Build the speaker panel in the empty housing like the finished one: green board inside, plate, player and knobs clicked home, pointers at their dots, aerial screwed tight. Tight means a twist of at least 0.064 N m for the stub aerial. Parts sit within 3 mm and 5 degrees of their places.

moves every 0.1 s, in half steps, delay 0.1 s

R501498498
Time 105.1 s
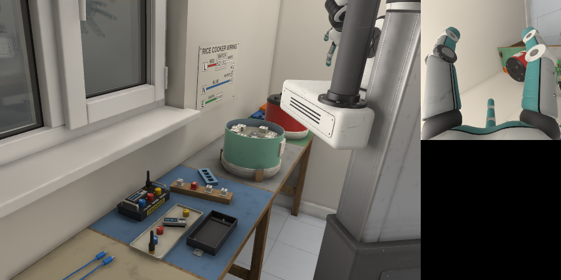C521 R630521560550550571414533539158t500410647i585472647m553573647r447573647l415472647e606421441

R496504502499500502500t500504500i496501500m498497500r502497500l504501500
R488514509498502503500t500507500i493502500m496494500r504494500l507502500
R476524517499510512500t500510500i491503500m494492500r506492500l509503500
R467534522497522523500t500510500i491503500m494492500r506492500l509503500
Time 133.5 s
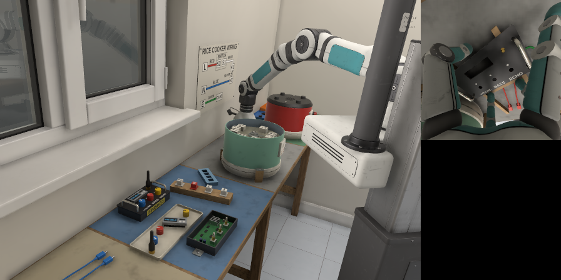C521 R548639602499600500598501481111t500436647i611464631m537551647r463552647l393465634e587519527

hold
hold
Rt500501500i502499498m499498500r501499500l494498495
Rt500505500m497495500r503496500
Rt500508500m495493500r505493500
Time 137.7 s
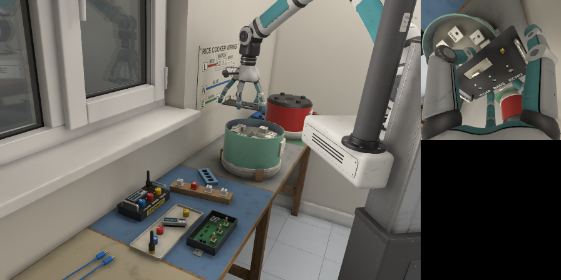C521 R538581558500600500529500596096t500444647i589471645m532545646r466546646l408470644e593464491

R487502429499428502500
R487500429499428502500
R489502430500428500500
R486504430500428500500
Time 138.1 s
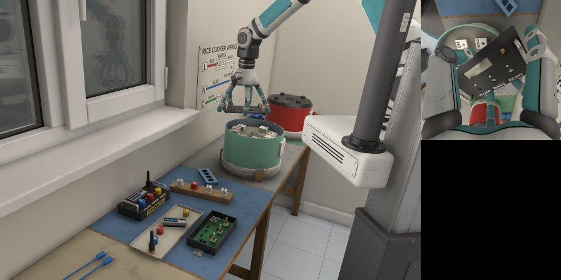C521 R535582543500600500475500597096t500444647i589471645m532545646r466546646l408470644e594460483

R486506430499428502500
R487506429498428499500
R489506430498430499500
R487508429500430500500
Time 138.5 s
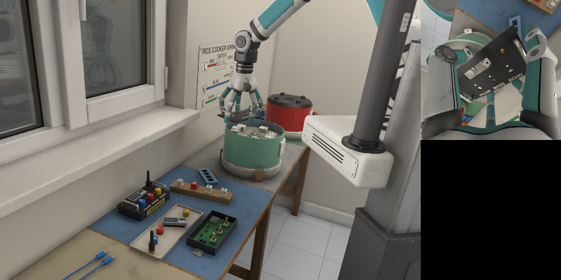C521 R532584528501600500428500570096t500444647i589471645m532545646r466546646l408470644e593458477

R486508430499428502500
R486508430499428502500
R488510432500428500500
R489512430500428500500
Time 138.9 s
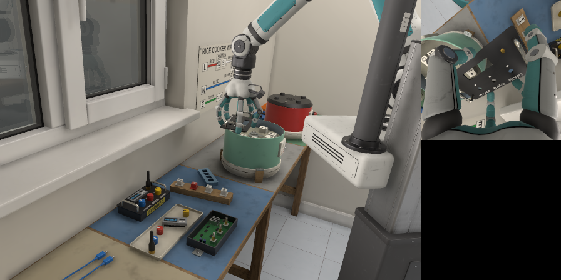C521 R529586513500600500402500522096t500444647i589471645m532545646r466546646l408470644e593456471

R487512429498428499500m499492500r502491500l499500499
R486514430499428502500
R488514432499428502500l500500499
R488514432500428500500m498492499l502501501
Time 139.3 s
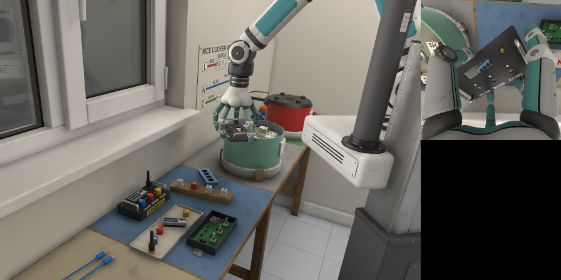C521 R526590498500600500405500468096t500444647i589471645m533545647r466546647l407470644e591456466

R488516432500428500500t500511498l503501501
R488518432498428499500
R488518432498428499500
R488520432499430502500
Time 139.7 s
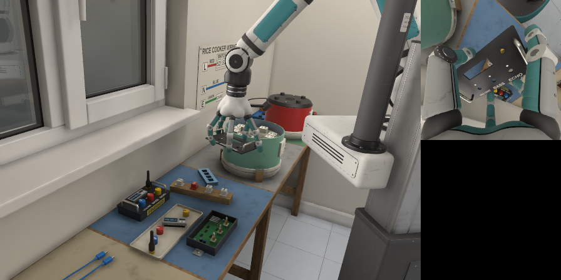C521 R522594483501600500436501423096t500444647i589471645m532544647r466546647l410471645e588456462

R488520432499430502500
R486522433499428502500
R488524434500428500500
R488526434500428500500
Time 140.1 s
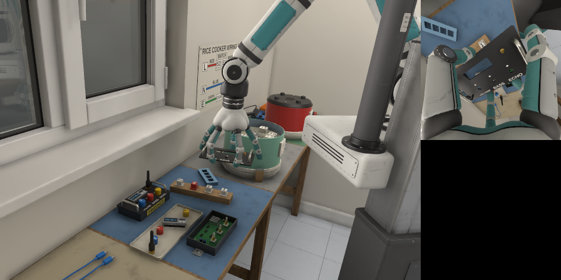C521 R519600468500600501486501401096t500444647i589471645m532544647r466546647l410471645e583458457

R488528434499428502500
R488530434499428502500
R488532437500428500500
R488534437500428500500
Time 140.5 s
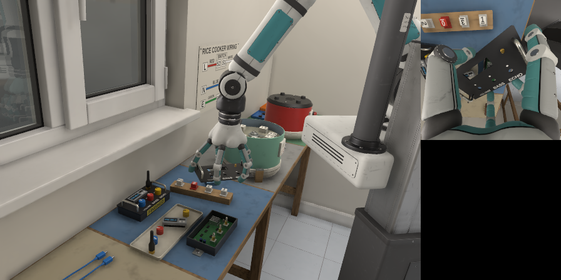C521 R516607454500600501540501408096t500444647i589471645m532544647r466546647l410471645e577462451

R489540440497430500500
R490544441497430500500
R491548447499436502500
R492552453500446503500
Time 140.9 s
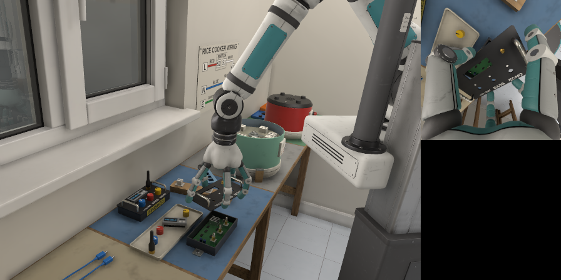C521 R514617441500600500580500440096t500444647i589471645m532544647r466546647l410471645e569468445

R492554465500468503500
R497552478500490500500
R500538487
R501522496
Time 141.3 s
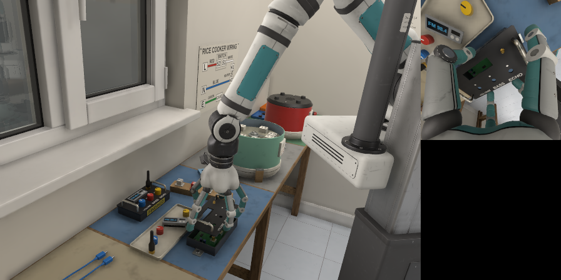C521 R512628435500600501588500452096t500444647i589471645m532544647r466546647l410471645e562476441

R502508501
hold
R502498501
hold
hold
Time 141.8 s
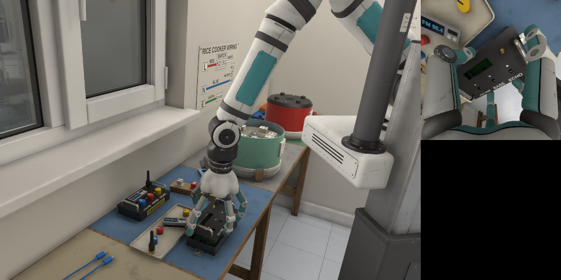C521 R512629435500600501588500452096t500444647i589471645m532544647r466546647l410471645e561477441

hold
hold
R502500501
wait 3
R502498501
R502498504497498500500
R503502505
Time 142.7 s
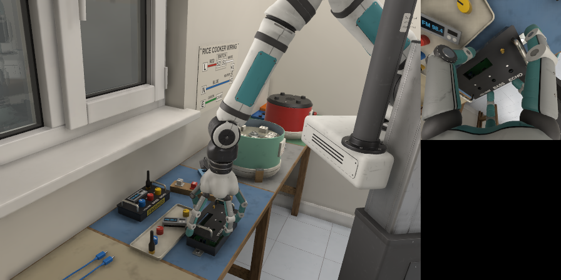C521 R512629436500600500588500452096t500444647i589471645m532544647r466546647l410471645e561477441

R503506502
R503508500
R501508498
R502508501
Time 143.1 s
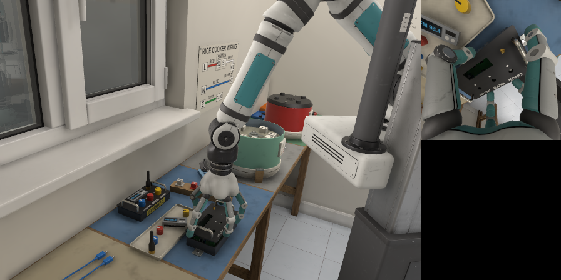C521 R512631436500600499588500453096t500444647i589471645m532544647r466546647l410471645e559478441

R502508501
R502508501
R503508500
R503508500
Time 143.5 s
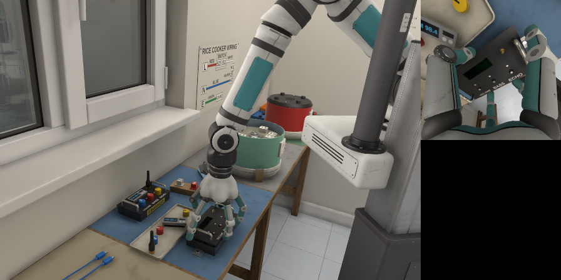C521 R512634436500600499588500453096t500444647i589471645m532544647r466546647l410471645e558480441

R502508501
R502506501
hold
hold
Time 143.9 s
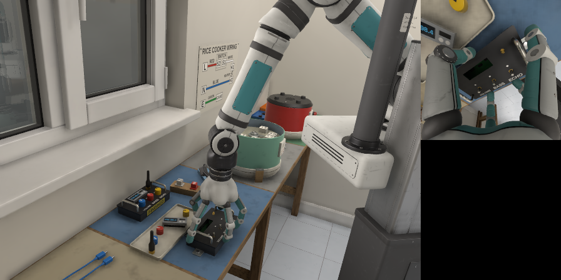C521 R513635436500600499588500453096t500444647i589471645m533545647r466546647l410471645e557481441

hold
Rt500505500m499496500r501496500
Rt500499500m500500501r500500501
Rm500501500r500501500
Rm501500500r499500500
Rt500499500m501500500r499500500
Rm501501500r499501500
R502492501t500492500i521493486m500499499r500500499l477492484
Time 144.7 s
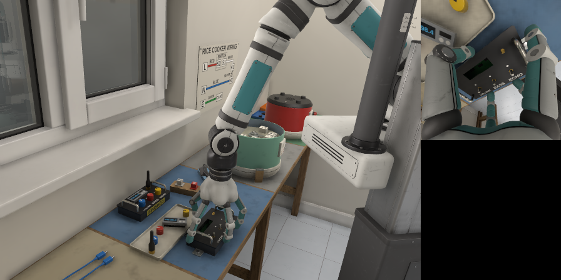C521 R512635436500600499588500453101t500441647i590471645m534547647r465548647l409471644e557481441

R502486501t500497500i522493485r501498499l479493486
R503484500t500502500i512496492m498496500r504495499l489496493
R503486500t500504500i496501503m496495500l504502503
R502490501t500504500i494502505m496494500r504495500l506502505
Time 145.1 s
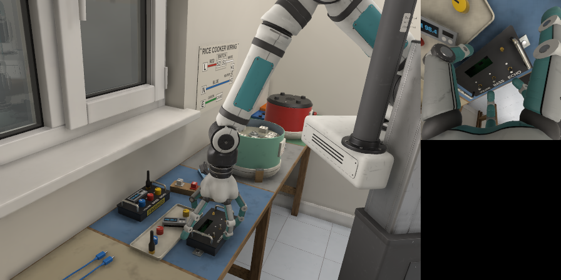C521 R513632436500600499588500453096t500440647i606466635m532543646r468544646l394465635e559479441

R502494501503502500500t500494500i507498494m499499500r501499500l493498494
R500498500t500497500m498498500r502497500
R498498499500500500500t500502500i508497493m497496500r503496500
R498500499t500508500
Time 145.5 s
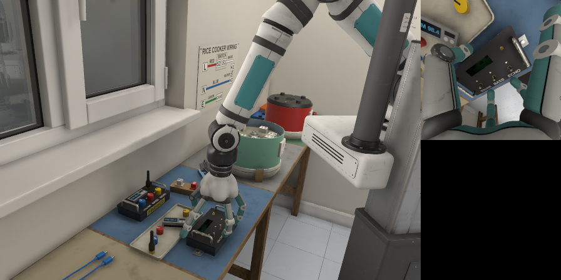C521 R512632436500600500588500452091t500439647i612464630m529540646r471541646l388464630e559478441

Rt500510500m497496500r503496500
R501498498t500511500m498497500r503496500
Rt500511500r503496500
Rt500502500m499498500r501498500l500500501
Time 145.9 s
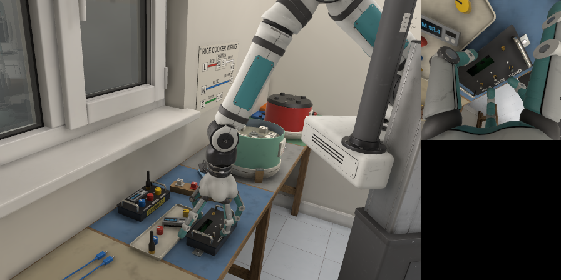C521 R512632435500600500588500452075t500452647i613463629m526536646r474536646l387463629e559479441

R502500501t500504499i498501502m496495499r503495499l503501503
R502504501t500503500i500500499m500499500r500499500l501500501
R502508501t500504499i500500499m499499500r501499500
R502512501t500506499i498501502m498497500r503497500l500500499
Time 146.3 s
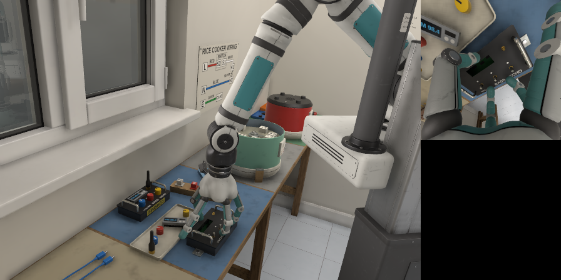C521 R512633435500600500588500452069t500456646i611464630m524533646r475534646l390464631e558479441

R502516501t500501500i501500499m501502500r499501500l497499497
R502522501m501502501r499502501
R502528501t500499501l497499498
R503530500m501502502l496499497
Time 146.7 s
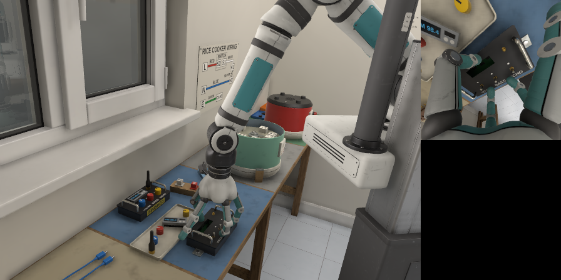C521 R512633435500600500588500452068t500459645i612464629m525534645r476535645l389464631e558480441

R503532500t500500501m500500501r500499501l499500498
Rt500503500i499500502m498497500r501496500l501500501
R504532501t500506499i496501504m496494500r503493500l506502505
Ri494502505m496494500l506502505
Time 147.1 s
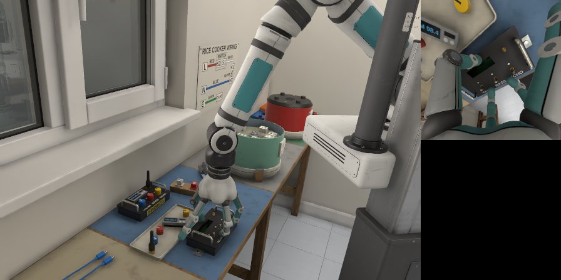C521 R512633435500600500588500452068t500460645i611464630m525535645r476535645l391464633e558480441

Ri494502505l506502505
Ri495501504r503494500l505502504
R504524501t500503500i499500501m497496500r501496500l501500501
R504516501t500497501i504499497m500501501r498500501l495498495
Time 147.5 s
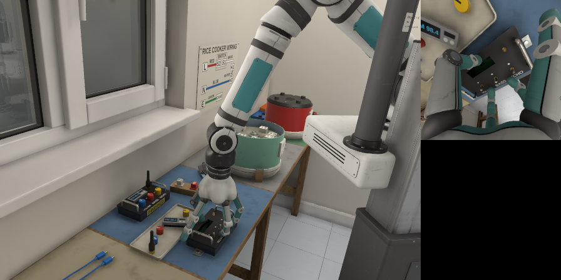C521 R512633435500600500588500452068t500460645i605466635m525535645r476535645l397466637e558480441

R504504501t500493502i507498494m503504502r496503502l493498494
R504492501t500498502m501501502r498500502l493498493
R503478500t500502501m499498501r501497501
R499464502500502503500t500509500m495493500r505494500
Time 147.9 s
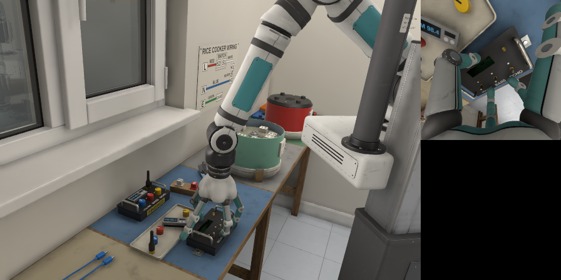C521 R512631435500600500588500452071t500458647i612464630m526536647r474535647l392465634e559478441

R495454503499506514500m494491500r506492500
R489454504496510528500t500505500m497496500r503496500
R489466504495512539500t500504500m497496500r503496500
R491480505492510545500t500502499m499498499r501499499
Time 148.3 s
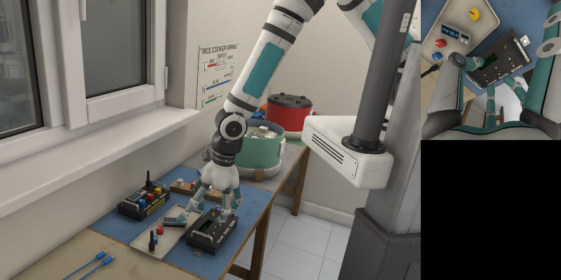C521 R508622436477597498582518445052t500467646i612464629m521528647r480528647l392465634e567470442

R492488504492510545500t500505498i498501502m497496498r503496498l497499497
R492490504492510542500t500501500i501500500m499498500r501498500l495498496
R492492504492510542500t500501500i500499500m499499500
R491494505491510544500t500503499i497501503m498497499r502497499l498499498
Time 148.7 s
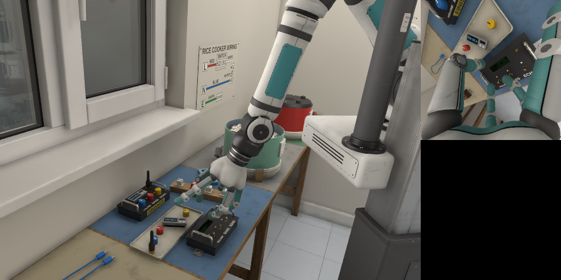C521 R506620437451587495570536439048t500469646i613463629m519526646r481526646l389464631e568469443

R485494506488512547500t500499501i500500499m500500501r500500501l498500498
R479494507486514547500t500500501i501500499m499500500r501499500l499500499
R461498510477526533500t500497501i503499497m501502501r499502501
R439502516466536511500t500499500r500501500
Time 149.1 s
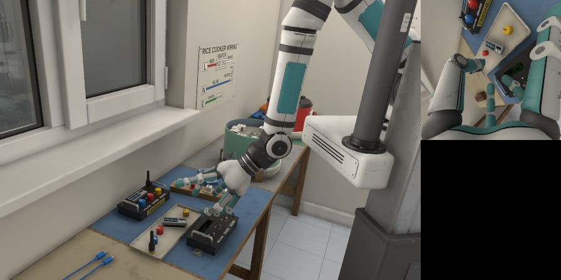C521 R500619438427568494549546426046t500469646i610464632m518525646r482525646l388464630e561476443

R440502514470534486500
R459502511483524466500
R473500505492516455500
R482502504494512452500
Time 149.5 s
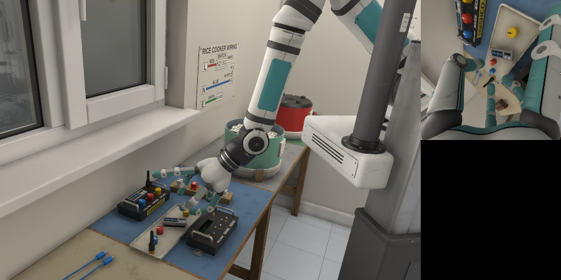C521 R490620440441581497539525411048t500468646i611464631m519526646r482526646l388464629e562474445

R485500503497510459500
R489502501497506465500
R492502501498506470500
R492502504501506470500
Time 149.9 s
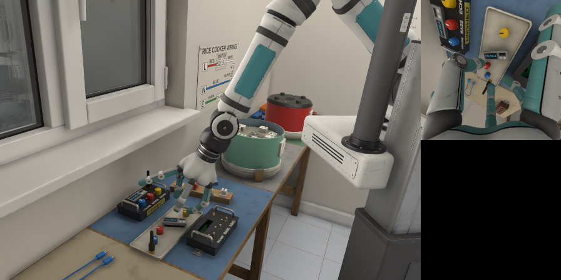C521 R487621440465594498538512408048t500468646i611464630m519526646r482526646l388464629e562475445

R489504504501508463500
R488506503499510459500
R488506503500510462500
R490508503500508472500
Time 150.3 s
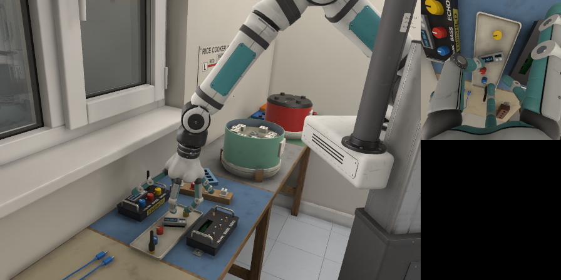C521 R485623441495600500533502406048t500468646i611464630m519526646r482526646l388464629e556482445

R493512502500506484500
R496510502501504493500
R499506502
R500500500
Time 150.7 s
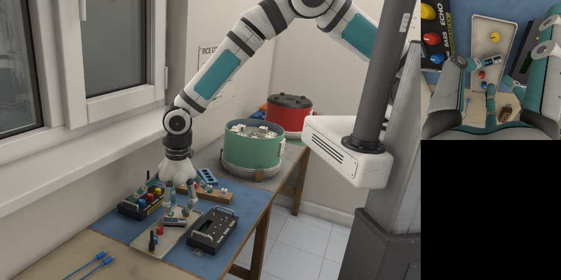C521 R484625442501600500531500405048t500468646i611464630m519526646r482526646l388464629e553487445

hold
hold
R503506500
R503516500
R502528501
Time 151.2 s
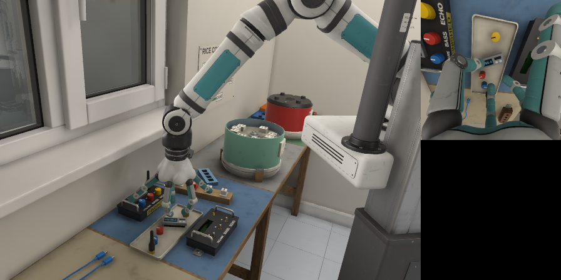C521 R484626442500600500531500405048t500468646i611464630m519526646r482526646l388464629e552488445

R502536501500498503500
R502538501
R503536500
R503526500
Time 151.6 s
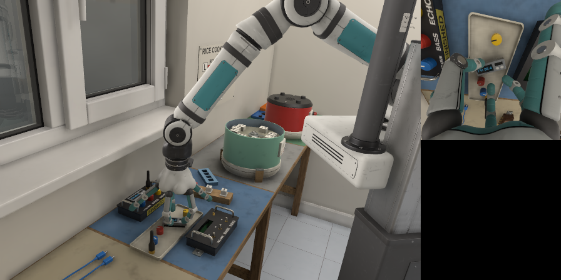C521 R484634442500600500532500405048t500468646i611464630m519526646r482526646l388464629e549493445

R502516501t500501500i501500499m499499500r500499500
R502506501t500504500m497496500r502496500
R502502501500498500500
R502498501500492500500t500502499m499498499r501498499
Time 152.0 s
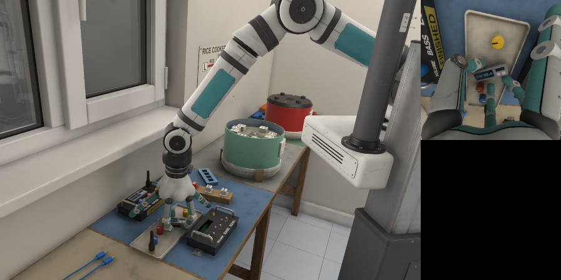C521 R484638442499600500532500405043t500470646i611464631m517524647r482524646l388464629e548495445

R502498501500484500500t500505498i500499500m497496498r503496498l504501504
R503498500500476500500t500499500i502499497m500500501r500501500l499500500
R503498500500468500500t500502500i502499498m499498500r501499500l501500500
R503498500500464500500t500504499i499501501m498496499r502497499l502501502
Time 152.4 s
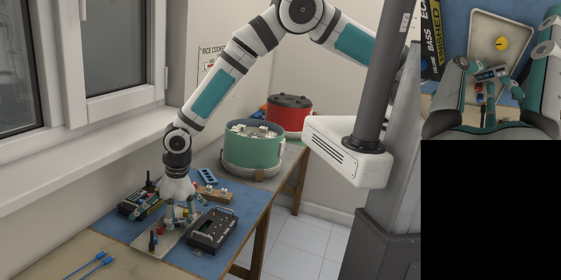C521 R484638442500600500545500411038t500473645i610464631m516522646r484522645l388464630e548495445

R502498501500464500500t500507497i494502505m496494497r504495498l505502505
R503498502500468500500t500498501i501500499m501501500r499501501l496499496
R502498501499476502500t500498501m500501500r499502501l496498496
R503498500499488502500t500501500i501500500m499499500r500499500l498499498
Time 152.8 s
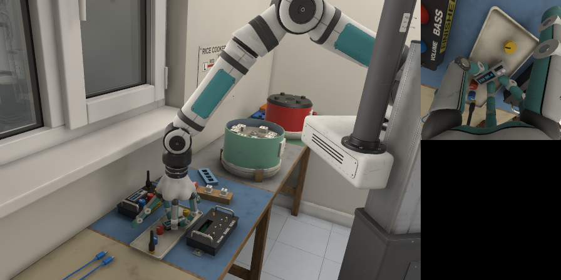C521 R484638442499600500567500426034t500475645i610464631m515520645r485521645l390464631e548495445

R503498500500496500500t500498501i502499498m502502501r499502501l498499498
hold
hold
Rm501502501
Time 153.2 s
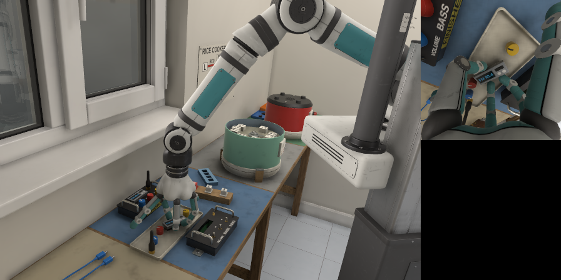C521 R484638442499600500569500427038t500473646i612463629m516522646r484522646l388463630e548495445

hold
R502498501500506500500
R503498502500512500500
R503498502500512500500t500503500m498497500r502497500
Rt500507500m497496500r502496500
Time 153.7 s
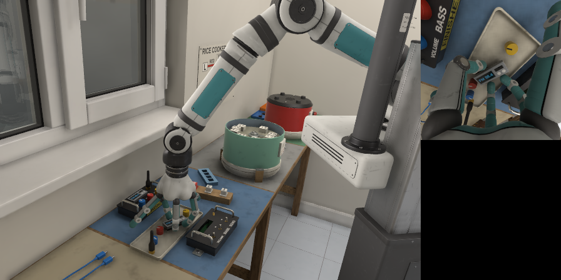C521 R484638442500600500565500424038t500473646i612463629m516522647r484522646l388463630e548495445

Rt500504500m497496500r502496500
Rt500504500m497496500r502496500
Rt500504500m497496500r503496500
Rt500499500m497496500r503496500
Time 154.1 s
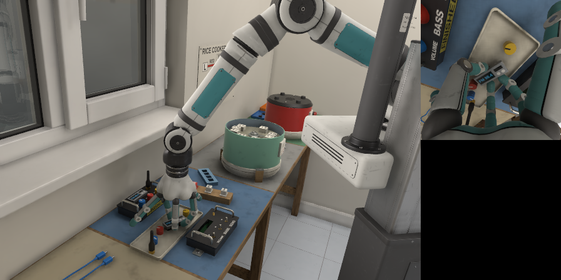C521 R484638442500600500564500423028t500478647i612463629m513518647r487518647l388463630e548495445

Rt500503498i499500501m498497498r502498498l501500500
Rt500507496i495502504m497495496r503496496l505502504
Rt500511495i494502505m496494496r503495496l506502505
Ri494502505l506502505
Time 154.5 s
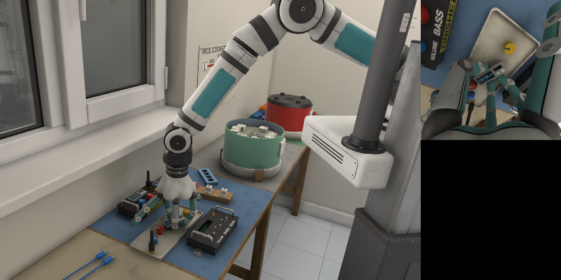C521 R484638442500600500564500423025t500479646i610464632m512517646r488517646l391464632e548495445

R503488500i494502505r502494498l506502505
R503476500i494502505m497493497l506502504
R502460501i494502504l506502504
R502446501i494502504m498492496l506502504
